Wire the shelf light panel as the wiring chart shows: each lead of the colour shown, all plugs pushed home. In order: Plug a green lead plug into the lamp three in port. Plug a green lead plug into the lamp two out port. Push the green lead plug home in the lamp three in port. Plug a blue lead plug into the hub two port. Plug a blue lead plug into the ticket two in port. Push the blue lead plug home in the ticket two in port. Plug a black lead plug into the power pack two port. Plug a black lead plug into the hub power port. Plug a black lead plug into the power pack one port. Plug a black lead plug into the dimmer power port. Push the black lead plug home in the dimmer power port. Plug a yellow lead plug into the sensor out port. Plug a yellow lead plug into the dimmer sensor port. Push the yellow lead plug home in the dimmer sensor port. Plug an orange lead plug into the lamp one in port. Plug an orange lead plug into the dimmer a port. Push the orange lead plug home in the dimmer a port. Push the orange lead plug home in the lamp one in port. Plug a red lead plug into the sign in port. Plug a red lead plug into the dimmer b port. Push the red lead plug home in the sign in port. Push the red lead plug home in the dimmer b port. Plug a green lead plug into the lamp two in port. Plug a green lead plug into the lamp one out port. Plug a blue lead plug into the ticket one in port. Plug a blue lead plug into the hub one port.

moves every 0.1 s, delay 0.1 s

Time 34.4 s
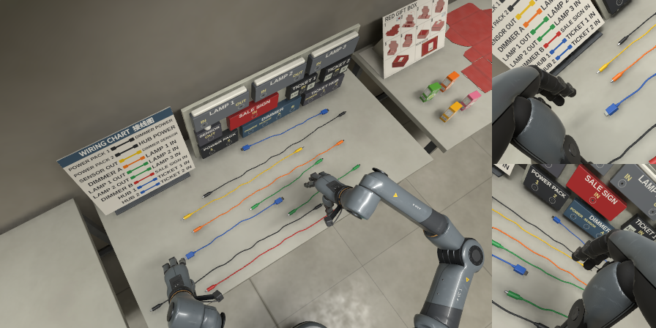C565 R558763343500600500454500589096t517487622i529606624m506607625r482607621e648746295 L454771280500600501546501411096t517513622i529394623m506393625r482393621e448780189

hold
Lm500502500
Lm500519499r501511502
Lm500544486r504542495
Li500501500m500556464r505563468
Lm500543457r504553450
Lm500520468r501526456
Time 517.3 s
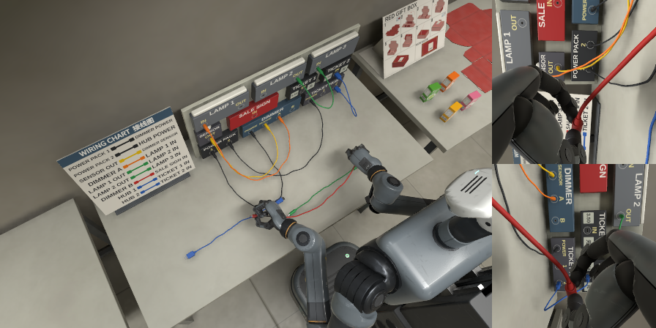C565 R605789397531562572419478554000t517533607i525555609m506545563r486543556e695786337 L505789336421562503513522403000t517466608i525444609m506454563r486457556e555774223

R484504519500490500500 L501495530500510500500
R477506527500485500500 L501494542500515499500
R473507532500483500500t501509496i499492495 L502492549500517499500
R471507533500482501500t502511495i499490494 L503491552500518500500t501491496i499509495
R471507533500481501500t502512494i499489493 L503491552500519500500t502489495i499510494
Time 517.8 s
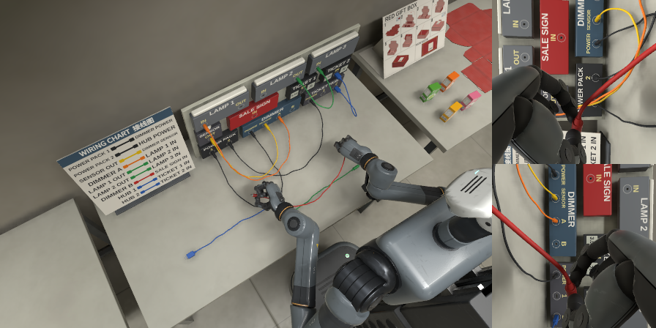C565 R593792410514561578408478533000t516534607i525555609m506545563r486543556e695784347 L506786356424562522490522403000t517466608i525444609m506454563r486457556e541778234

R472507533499481500500t503513493i499488492e499484538 L502491551500519499500t502488494i499512493
R472507534499481500500t503515493i499486491e497482539 L502490552500519499500t503486493i499513491
R471508534500481501500t504515492e494481537 L502491552500519499500t503485492i499514490
R471508533500481501500 L502491552500519499500
R471507533500481500500 L503491552500519499500
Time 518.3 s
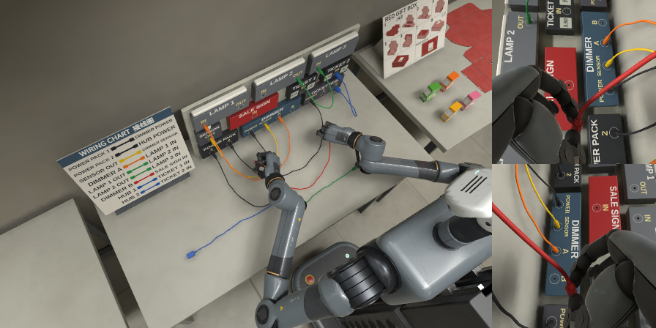C565 R577796429486562577402478500000t516534607i525555610m506545563r486543556e692776367 L508781386436562546457521412000t516466608i525444609m506454563r486457556e519774255

R472507533499481500500 L503491552500519499500
R472508533499481500500 L502492551500519499500
R473508532499482500500 L502492550500518499500
R476506528500484500500 L502492543500515499500
R482504523500488500500 L501493533500512499500
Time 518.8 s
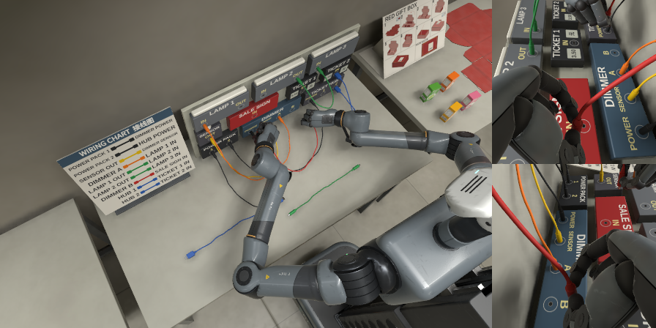C565 R560800446462563568408479468000t516534607i525555610m506545563r486543556e683760388 L510776415455563564431521431000t516466608i525444609m506454563r486457556e503759278

R491502512499493500500 L501496518501507499500
R498500503 L500498505501503500500
Rt504513493i499487491 L501500499500501500500t504487493i499513491
Rt503509496i499491494 Lt503491496i499509495
Rt503507497i499493495 Lt503493497i500507496
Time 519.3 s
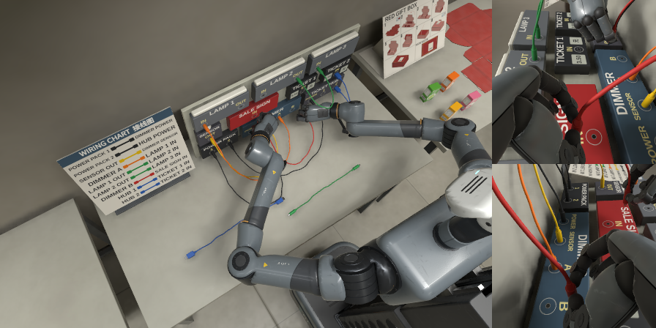C565 R557801451456563564411478460000t516534607i525555610m506545563r486543556e676751395 L510774421461563567425521437000t516466608i525444609m506454563r486457556e499750287

hold
hold
L501500500
hold
hold
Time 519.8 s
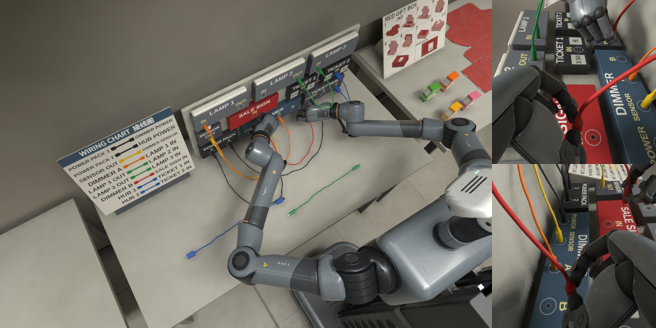C565 R557801451456563564411478460000t517534607i525556609m506545563r486543556e676751395 L510774422461563567425522437000t517466608i525444609m506454563r486457556e499751287

hold
hold
R497509502501500501500t502509496i499492495 L501508505t502492496i500508495m500501501
R494519504t502511495i499489494 L502516510501500501500t502489494i499510493r500500501
R492523505t503513494i499488493 L501519513i499511493
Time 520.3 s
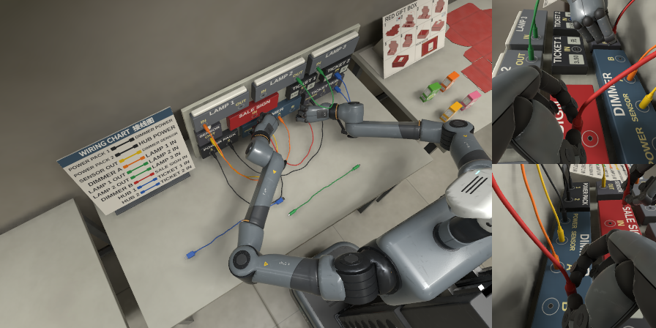C565 R556804451455562564411478460000t517534607i525556609m506545563r486543556e675753395 L511777423461563568425521437000t517466608i525444609m506455563r486457556e500751288

R492519506501501500500t503512494i499489493 L500517512501500500500t502488494i499512493
R494513506 L499509509
R495505505 L498504507
R496501505 L497501506
R496501506 L497500505
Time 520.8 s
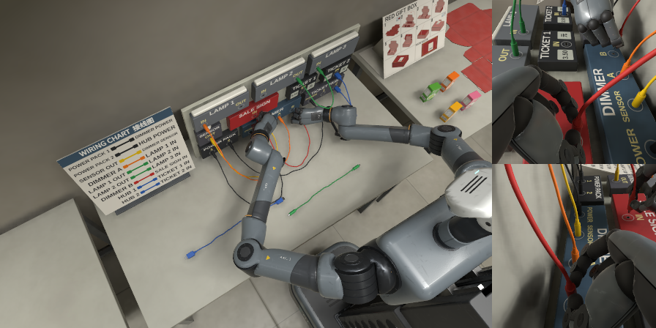C565 R552811455456562565411478460000t516534607i525555610m506545563r486543556e668758393 L510783429461562568425522437000t516466608i525444609m506455564r486457557e503755293

L498500503
L499500501
hold
R500499500
hold
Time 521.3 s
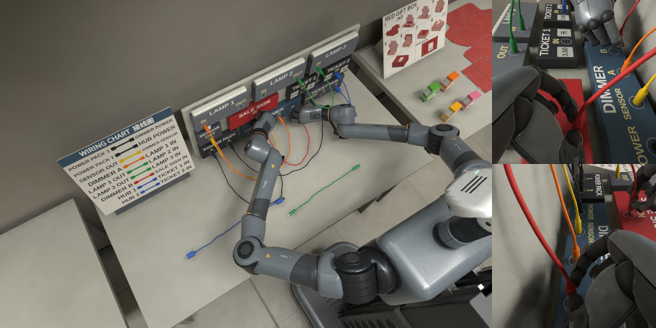C565 R551811456456562565411478460000t516534607i525555610m506545563r486543556e666758393 L509783430461562568425522437000t516466608i525444609m506455564r486457557e503754295

hold
R499500501 L499499501
R498501502 L498498502
R498501503 L498499503500501501500
R498500503 L498500503
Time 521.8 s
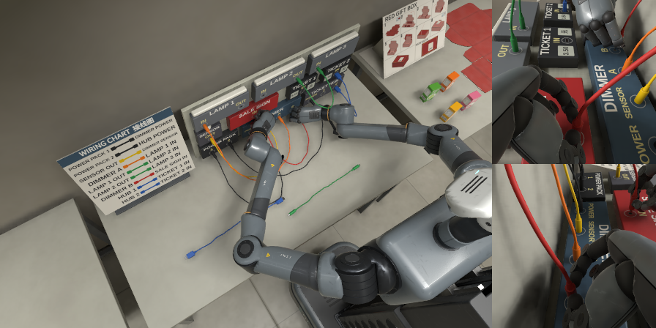C565 R551812457456562565411478460000t516534607i525555610m506545563r486543556e665758394 L508783431461562568425522438000t516466608i525444609m506455564r486457557e503753295

R498500503 L498500503500500500500
R498500503 L498500503t504486493i499513491
R498500503t503514493i499486491 L498500503
R498500504t504517491i499484489 L498500503t504484492i499515490
Rt504519490i499482488 Lt504481490i499517488
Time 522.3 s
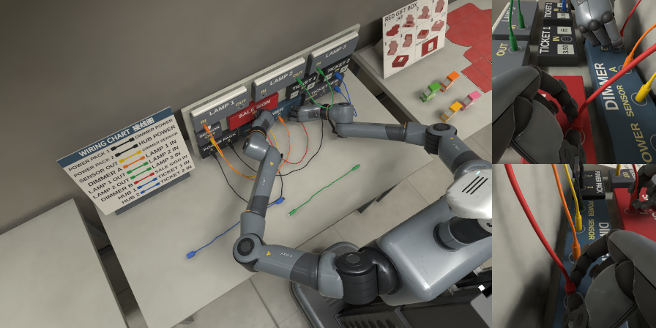C565 R550811458456562565411478460000t517534607i525555609m506545563r486543556e663757394 L508783432461562569425522438000t517466608i525445609m506455564r486457557e503752297

Rt504521488i498481485 Lt504479488i498519486
R499501502t505523486i499479483 Lt505477486i499521484
Rt505524485i498478482 Lt506475484i499522482
L498500502
hold
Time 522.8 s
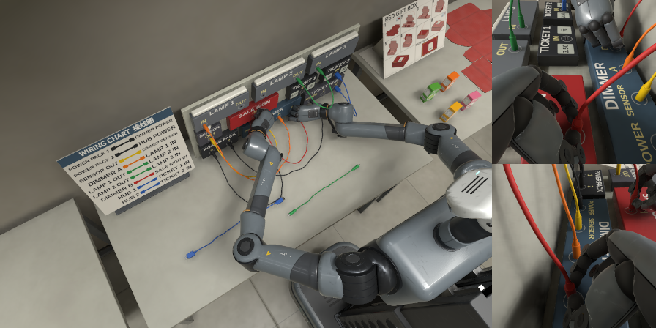C565 R550811458456561565411478460000t516534608i525555609m506545563r486543556e663757394 L508783432461562569425522438000t516466608i525445609m506455564r486457557e503752297

hold
R499500502
R498499503 L498501503
R498499504 L497501503
hold
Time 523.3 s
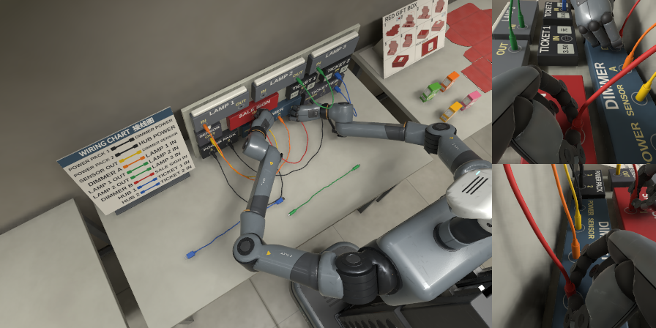C565 R550811458456562565411478460000t515534608i525555609m506545563r486543556e663757394 L508783432461562569425522438000t516466608i525445609m506455564r486457557e503752297

R498500504 L497501504
R498500505
hold
hold
R497501504504500493500
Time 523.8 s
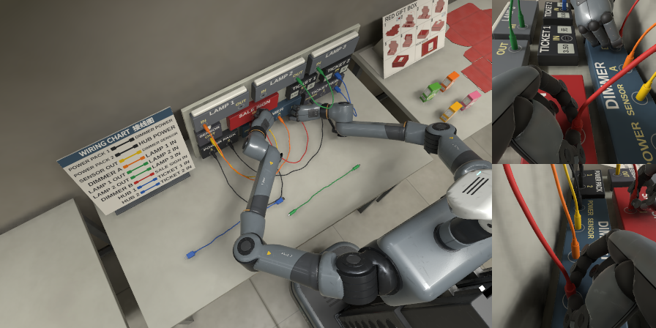C565 R550811458456562565411478460000t515534608i525555609m506545563r486543556e663757395 L507782432461562569425522438000t516466608i525445609m506455564r486457557e503752297

R497501504508500487500
R497501504510500484500 L497501504
R497501504510500483500t507525484i498479484
R497502503510500483500
R497502504509500486500 L496501504
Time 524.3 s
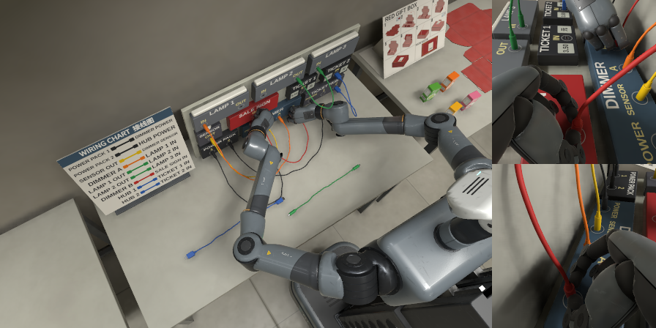C565 R550811458471560575409507459000t516533608i525555609m506545563r486543556e660749399 L507782432461562569425522438000t516466608i525445609m506455564r486457557e503752297

R498501504502500497500
R499500505494500509500
R500500506490500515500
R500500506490500516500
R500500506490500516500
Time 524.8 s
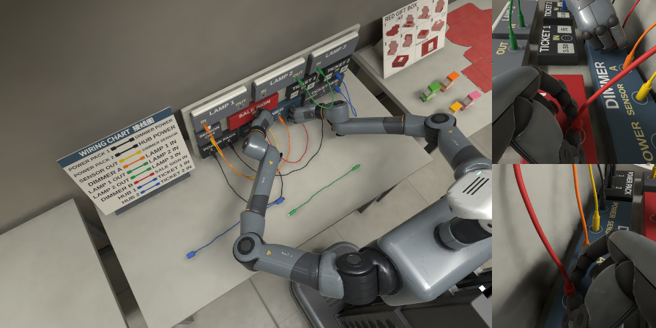C565 R550811458467561572409498459000t517533609i525555609m506545563r486543556e660749399 L507782432461562569425522438000t516466608i525445609m506455564r486457557e502751297

R500500506490501517500
R500501506490501517500
R500501506492500514500
R499501505499500503500
R498501504506500492500
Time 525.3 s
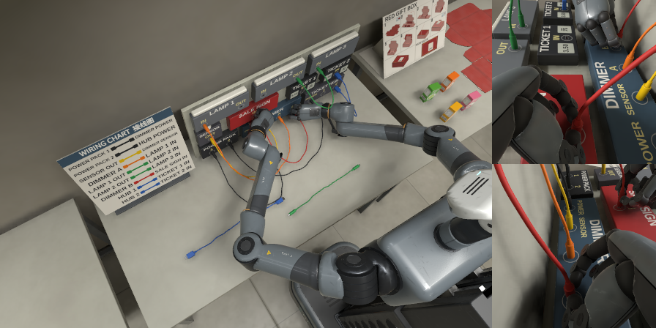C565 R550811459450561562413468461000t517533609i525555609m506545563r486543556e662759393 L507782432461562569425522438000t516466608i525445609m506455564r486457557e502751297

R498501504505500492500t506525482i498479485
hold
R499501505501501499500
hold
hold
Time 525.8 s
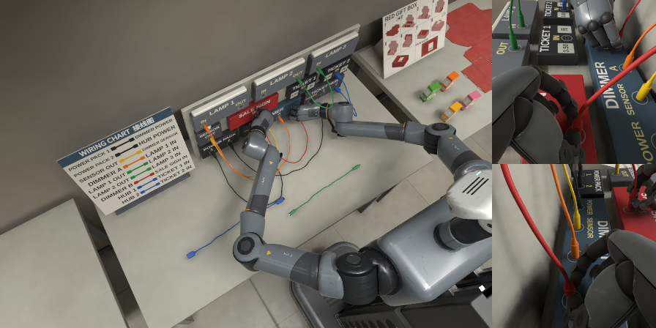C565 R550811459456561565411478460000t517533609i525555609m506545563r486543556e662757394 L507782432461562569425522438000t516466608i525445609m506455564r486457557e502751297

R498501505504500493500 L497501504496500507500
R497501504508500486500 L498501505492500514500
R497502504510500483500 L498501505490500516500
R497502504510500483500 L498501505490500516500
R497502504510500484500 L498501505490500517500
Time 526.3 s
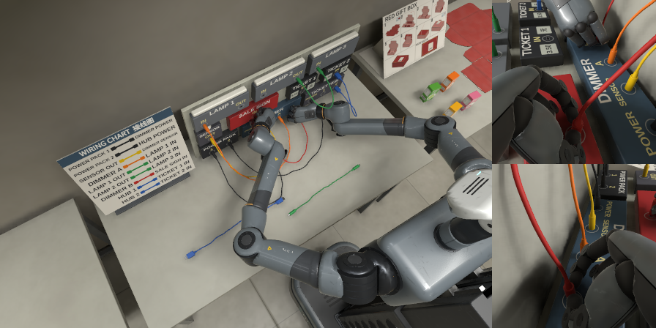C565 R549811459467561572409500459000t517533608i525555609m506545563r486543556e660751398 L507783432450561561422500437000t516466608i525445609m506455564r486457557e502749300

R498502505509500486500 L497501505491500515500i498522484r500500499
R499501505502500497500 L496500504498500503500
R499500506494500509500 L495500504506500490500
R500500507490500514500 L495500503509499485500
R500500507490501516500 L495500503510499484500
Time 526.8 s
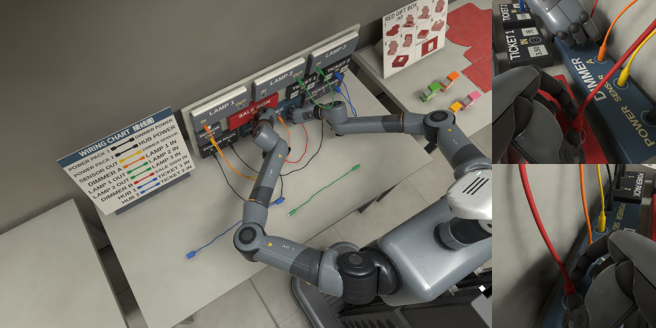C565 R549811459470560574409506459000t517534608i525555609m506545563r486543556e658747400 L507783432447560560423494437000t516466608i525445609m506455564r486457556e503747303

R500500507490501517500 L494500503511500484500
R500501506490500516500 L494501503511500484500
R500501506490500516500 L495501504510500484500
R500501506492501514500 L495501504509500486500
R499501505499500503500 L496501504502500497500
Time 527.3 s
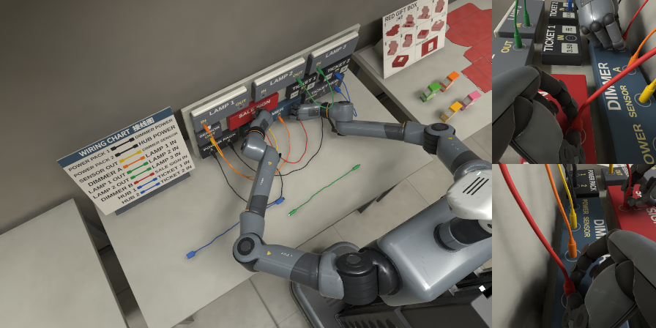C565 R550811459452562562413471461000t517534608i525555610m506545563r486543556e662757394 L507782432465561571426529439000t516466608i525445609m506455564r486457556e502751297

R498501504505500492500 L497501505495499508500
R498501504505501492500 L497501505495499508500t507474483
L496501504498500504500
R499502504501500499500
hold
